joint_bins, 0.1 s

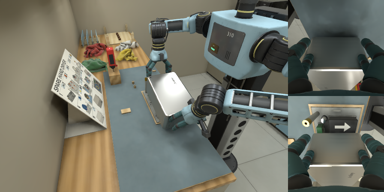R joints 77 43 -71 121 -92 97 75, 390 -102 1016, 0 10 -100, -100 -1 0, 96, tips 19 -56 131, 19 56 131, -19 56 131, -19 -56 131. L joints 96 78 -107 124 -75 60 40, 384 201 957, 1 -46 -89, 100 1 0, 95, tips 18 56 132, 19 -56 131, -19 -57 131, -19 56 131. Torso joints 724. Base. Camera 656 580 1440, -20 -76 -62, -96 28 -3

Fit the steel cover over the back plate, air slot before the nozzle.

128 128 128 128 128 128 128 220 128 128 128 128 128 128 128 128 128 128 128 128 128 128 128 128 128 128 128 218 128 128 128 128 128 128 128 128 128 128 128 128 128 128 128 128
